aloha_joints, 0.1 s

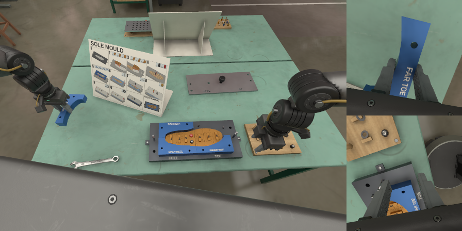R joints 94 40 -119 128 -68 -13 78, 390 -270 948, 0 -1 -100, -99 -10 0, 45. L joints 86 68 -116 83 -61 2 112, 443 581 896, 0 0 -100, -10 99 0, 30. Torso joints 835. Base. Head 9 59. Camera 118 15 1516, 52 8 -85, 15 -99 0
[1.502, 1.184, -2.017, 1.456, -1.061, 0.031, 1.959, 0.27, 1.638, 0.704, -2.070, 2.234, -1.180, -0.235, 1.368, 0.41, 0.835, 0.000, 0.000, 0.000, 0.155, 1.021]

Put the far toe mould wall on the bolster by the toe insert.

[1.504, 1.190, -2.014, 1.462, -1.059, 0.029, 1.958, 0.00, 1.639, 0.703, -2.071, 2.244, -1.182, -0.240, 1.378, 0.41, 0.836, 0.000, 0.000, -0.074, 0.154, 1.021]
